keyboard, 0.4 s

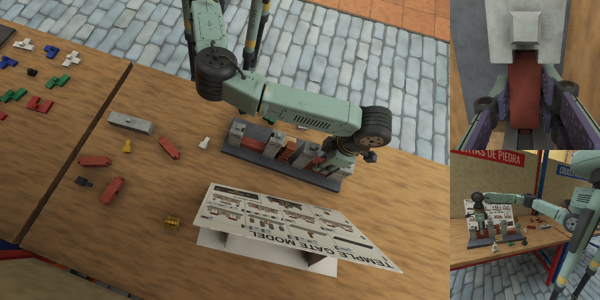R 334 681 229, 0 100 0, -34 0 -94, 28. Base. Camera 761, 4 93 36, 100 -5 0

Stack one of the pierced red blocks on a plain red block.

> f1 z13
